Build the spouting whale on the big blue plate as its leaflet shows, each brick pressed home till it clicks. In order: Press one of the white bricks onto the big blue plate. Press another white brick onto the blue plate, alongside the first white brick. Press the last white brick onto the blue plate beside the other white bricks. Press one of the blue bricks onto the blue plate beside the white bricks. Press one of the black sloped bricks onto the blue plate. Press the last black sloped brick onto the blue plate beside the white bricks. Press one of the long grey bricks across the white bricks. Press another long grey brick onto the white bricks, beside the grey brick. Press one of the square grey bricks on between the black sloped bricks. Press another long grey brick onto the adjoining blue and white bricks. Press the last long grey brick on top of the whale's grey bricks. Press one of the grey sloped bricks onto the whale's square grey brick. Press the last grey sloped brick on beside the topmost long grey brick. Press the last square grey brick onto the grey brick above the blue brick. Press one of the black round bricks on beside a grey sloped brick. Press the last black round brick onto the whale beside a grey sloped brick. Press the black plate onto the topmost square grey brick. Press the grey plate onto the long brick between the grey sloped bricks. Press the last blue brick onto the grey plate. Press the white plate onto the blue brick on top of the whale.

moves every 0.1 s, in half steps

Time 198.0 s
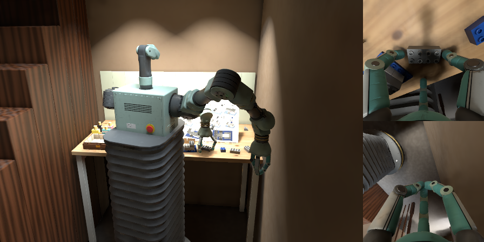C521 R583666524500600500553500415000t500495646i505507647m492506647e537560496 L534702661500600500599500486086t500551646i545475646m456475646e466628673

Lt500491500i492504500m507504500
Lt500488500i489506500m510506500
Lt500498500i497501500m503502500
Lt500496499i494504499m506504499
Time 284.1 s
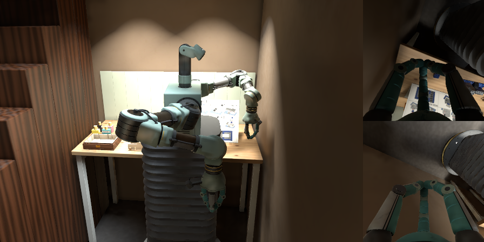C521 R526665461500600500520500598000t500493646i508505646m494505647e458585460 L595666622500600500432500427000t500508646i508497646m495496647e588594691

B513506466
B508504479
hold
hold
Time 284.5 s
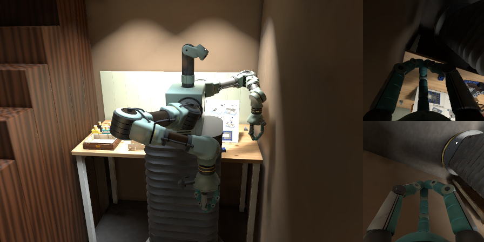C521 R520665460500600500526500596000t500493646i508505646m494505647e452585465 L601665616500600500427500431000t500508646i508497646m495496647e599594685

hold
hold
hold
L507476521
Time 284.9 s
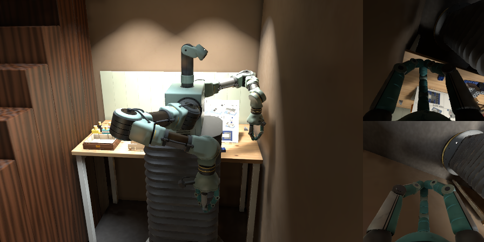C521 R520665460500600500526500597000t500493646i508505646m494505647e453585464 L601665616500600500427500431000t500508646i508497646m495496647e599594686

L510452545t500501499i499501499m500500499
L505440588t500513501i511494501m488493501
L496444622t500520500i521488500m478487500
L494452649499498498500t500523500i522487500m478487500
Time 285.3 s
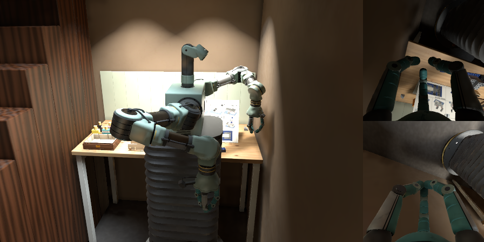C521 R520665460500600500526500597000t500493646i508505646m494505647e453585464 L602657630501600500427500431030t500524647i521490647m481488647e592589696

L501454662497496499500t500514500i514491500
L509456664496494497500m493497500
L515456663496492497500m498499500
L520456663496490497500i500499500
